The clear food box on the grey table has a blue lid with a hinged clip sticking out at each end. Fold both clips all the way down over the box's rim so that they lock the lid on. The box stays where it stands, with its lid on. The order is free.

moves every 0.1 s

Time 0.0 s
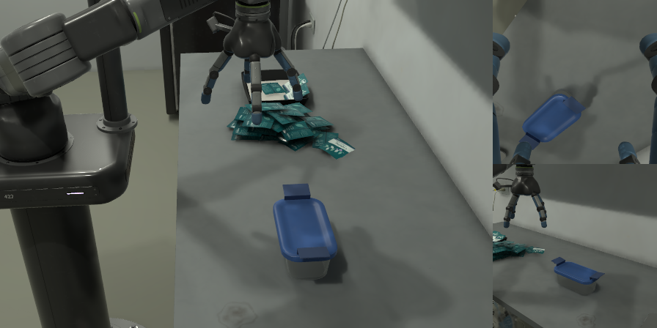C533 R504621499500600500600500509150t500414647i586500647m500586647r414500647e429582452

hold
Rt500498499i503500499m500503499r497500499
Rt500490495i510500495m500510495r490500495
Rt500481488i520500489m500520489r480500489
Rt500477483i524500484m500524484r476500484
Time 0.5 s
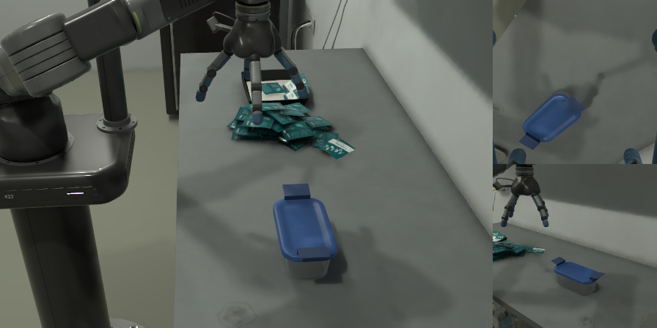C533 R504621499500600500600500509150t500400639i599500640m500599640r401500640e429582452

Rt500481485i520500486m500520486r480500486
Rt500491491
hold
hold
R500500499500501500500t500501501i499500500m500499500r501500500
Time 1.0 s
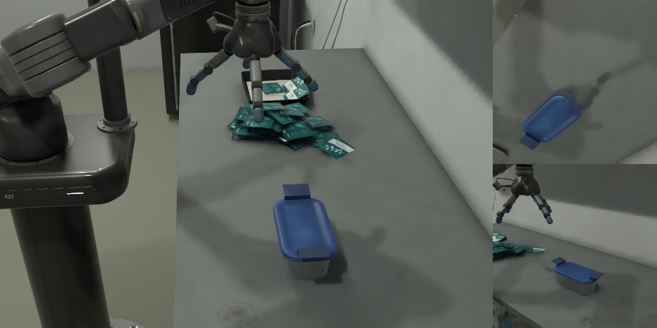C533 R504621499500600500600500509150t500388627i614500629m500614629r386500629e429582452

R503502495500507500500t500506505i493500504m500493504r507500504
R506505489500513500500t500511510i487500508m500487508r513500508
R510508482500519500500t500505503i494500504m500494504r506500504
R512510478500521500500t500501500i499500500m500499500r501500500
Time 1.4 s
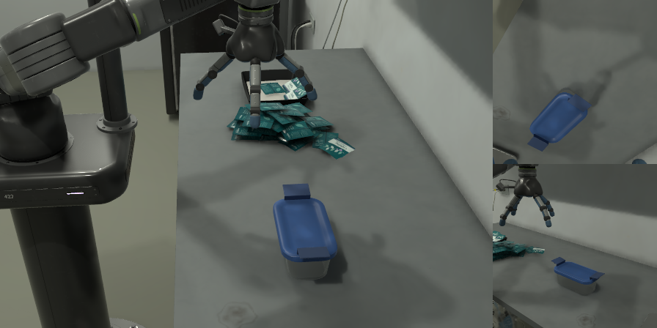C533 R505622496500600500600500497150t500396635i605500635m500605635r395500635e428582452

R514511475500522500500t500503502i497500502m500497502r503500502
R514512475500523500500t500509506i489500506m500489506r511500506
R514512474500523500500t500499500i499500501m500499501r501500501
R514512475500523500500t500499500i497500502m500497502r503500502
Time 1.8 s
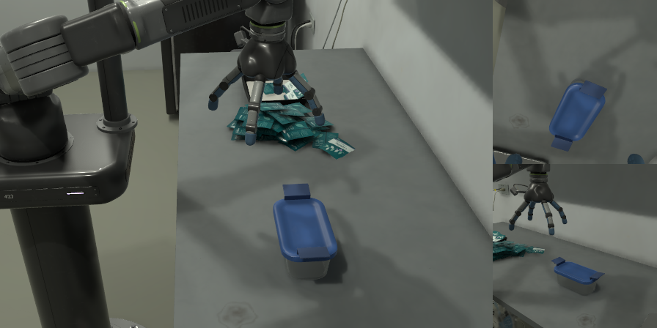C533 R510626487500600500595500469150t500400637i599500638m500599638r401500638e428582452

R514513475500522500500t500498500i502500499m500502499r498500499
R514513476499522499500
R513514476499522499500t500501501
R513515477499523500500
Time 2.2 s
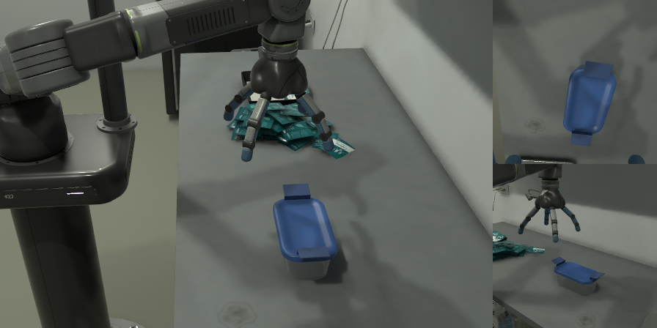C533 R515631478500600500584500445150t500398637i601500637m500601637r399500637e429583452

R513516477500523500500e506509499
R513517477500523500500
R513517477500523499500
R513518478500522500500
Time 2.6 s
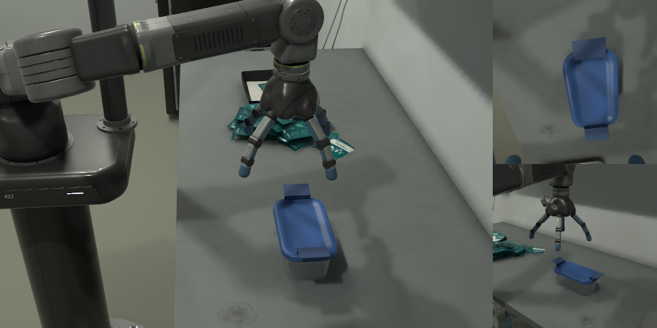C533 R520637470500600500565500424150t500398637i601500637m500601637r399500637e431586452

R512519479500522500500
R511521480500522500500
R510522481500523499500
R510523482500523499500
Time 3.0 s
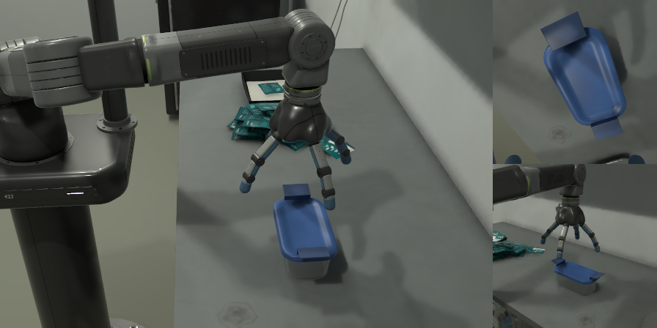C533 R524644463500600500542500409150t500398637i601500637m500601637r399500637e434589452

R509523485499521500500
R507522488499519500500
R505519491500517500500
R503515493500516499500
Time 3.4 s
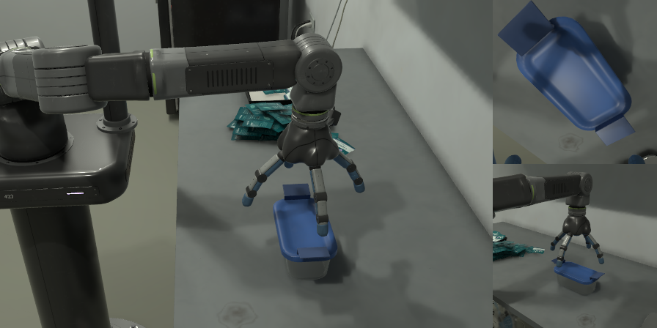C533 R527651459500600500519500402150t500398637i601500637m500601637r399500637e436592452

R502509496500511500500
hold
R500501500
hold
hold
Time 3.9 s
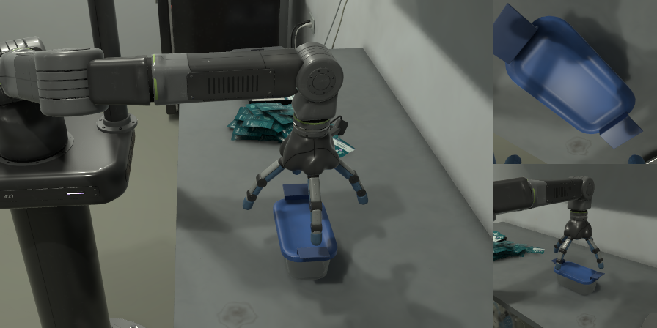C533 R527654458500600500509500400150t500398637i601500637m500601637r399500637e436593452

R499506500
R499512500
R499517500
R500519501
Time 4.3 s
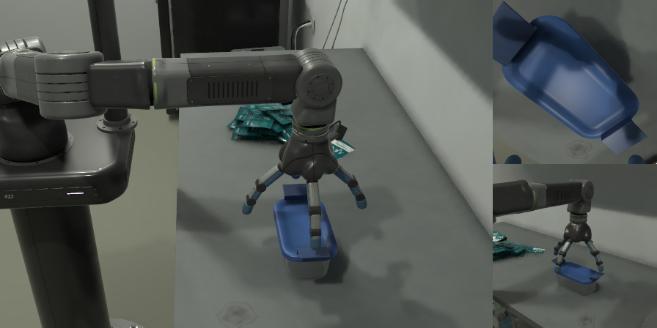C533 R527657458500600500509500400150t500398637i601500637m500601637r399500637e436594452

R500519500
R500518500
R500517500
R500516500
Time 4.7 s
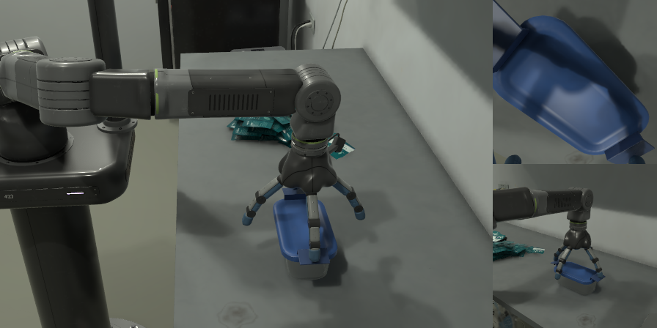C533 R527663458500600500509500400150t500398637i601500637m500602637r399500637e436597451

R500515500
R500513500t500502501i497500502m500499501r503500502
R500511500i491500506r509500506
R500509500t500505503i494500503m500493504r506500503
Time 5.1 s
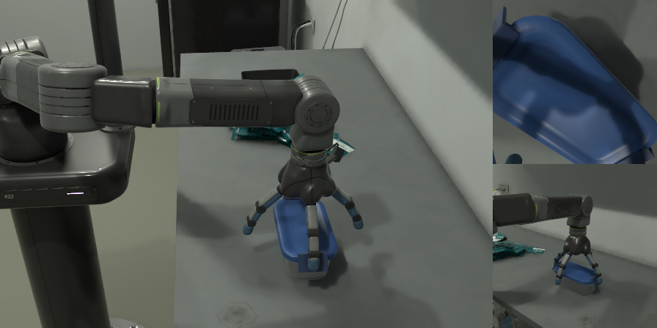C533 R527668458500600500509500400150t500399637i598500639m500602637r402500639e436599451

R500508500t500508504i491500504m500489506r509500504
R500507500t500508505i492500503m500488506r508500503
R500507500t500505503i496500502m500492504r504500502
R499508500e499507498
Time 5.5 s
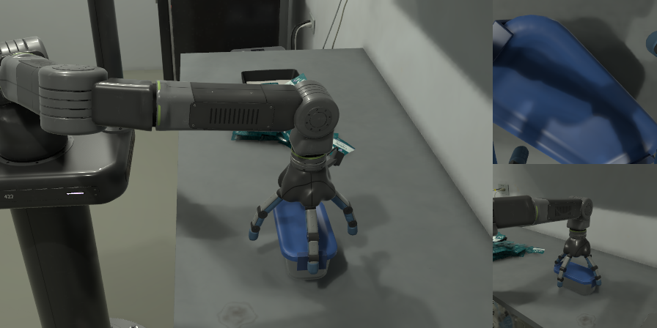C533 R527670458500600500509500400150t500402639i589500643m500598639r411500643e436599451

R499509500
R499510500
hold
hold
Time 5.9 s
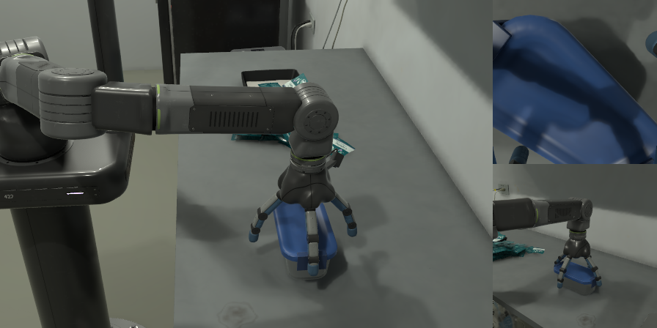C533 R527670458500600500509500400150t500400638i589500643m500600637r411500643e436601450

hold
R499505500t500505503m500492504
R499503500t500502501m500497502
R500501500t500499500i501500500m500501500r499500500
R500498500t500499499i502500500m500501499r498500500
R500492500t500499499i503500500m500501499r497500500
R500484500t500498498i503500500m500502499r497500500
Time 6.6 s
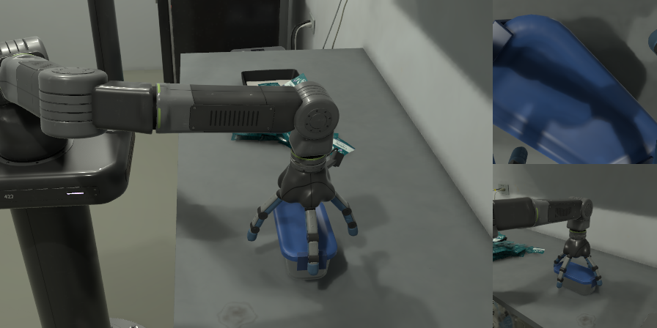C533 R527669458500600500509500400150t500398636i592500643m500602636r408500643e436600450

R500472500t500495495i505500497m500506496r495500497
R500461499t500490491i512500491m500511493r488500491
R500450500t500491492i521500485m500510494r479500485
R500444500
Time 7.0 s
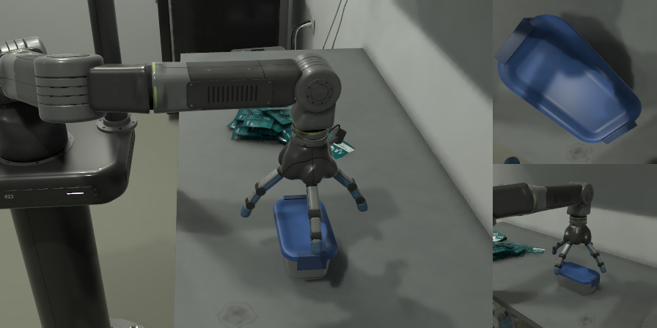C533 R527655458500600500509500400150t500388628i608500633m500614629r392500633e436595451

R500446500
R500453500500500500500i504500497r496500497
R500465501
R500477501
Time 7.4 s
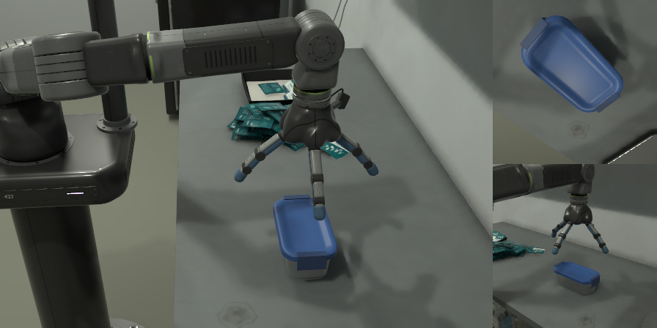C533 R527640458500600500509500400150t500388627i614500629m500615629r386500629e436588454

R500488500
hold
hold
hold
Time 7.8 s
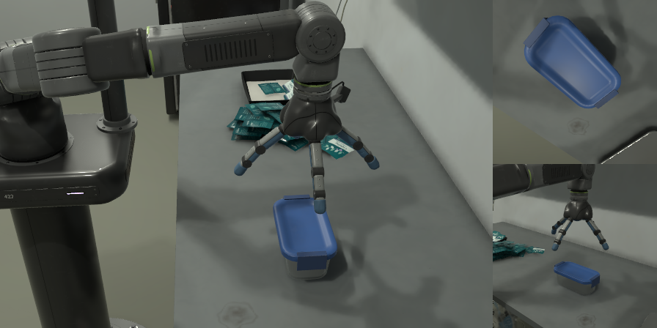C533 R527638458500600500509500400150t500388627i614500629m500615629r386500629e436586455

hold
hold
hold
hold
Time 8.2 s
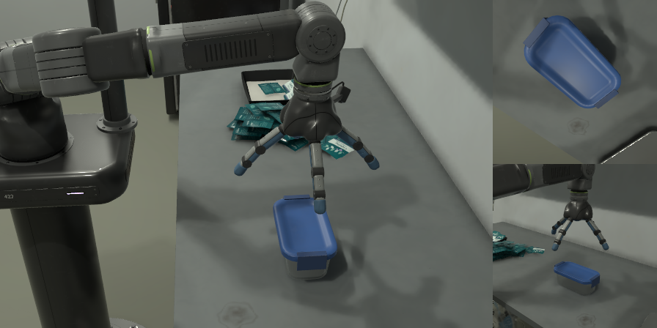C533 R527638458500600500509500400150t500388627i614500629m500615629r386500629e436586455

hold
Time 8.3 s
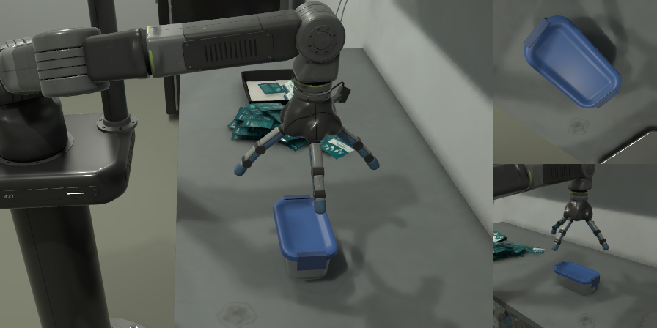C533 R527638458500600500509500400150t500388627i614500629m500615629r386500629e436586455

hold
hold
hold
hold
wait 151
done
